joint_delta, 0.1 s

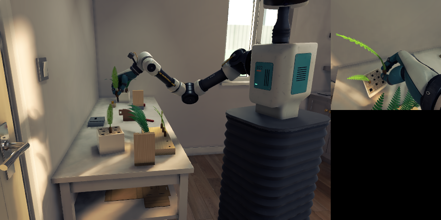R joints 32 46 102 28 -85 67, 559 -486 1056, 40 25 -88, 58 -81 3, 8, tips 15 34 124, 24 56 125, 6 58 125, -10 43 56, -22 42 51. Torso joints 330. Base. Camera 845 644 1269, -43 -86 -26, -90 44 1

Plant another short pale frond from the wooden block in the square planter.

R503495500495497497492t500508498i499496498m500494497r500500500l500500500 B488466529
